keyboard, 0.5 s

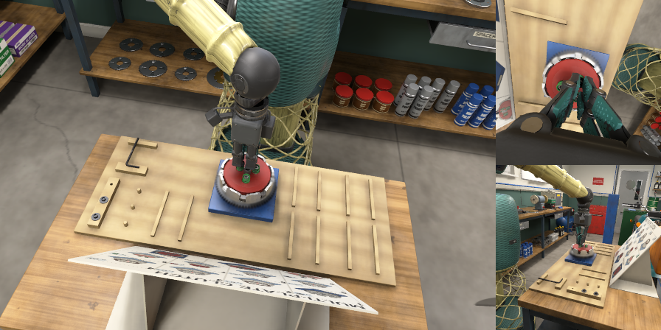R 42 626 522, 0 100 1, 23 -1 97, 8. Camera 752, 6 78 63, 100 -8 0

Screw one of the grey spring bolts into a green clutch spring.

> a7 r1 s5 k1 e63 x8
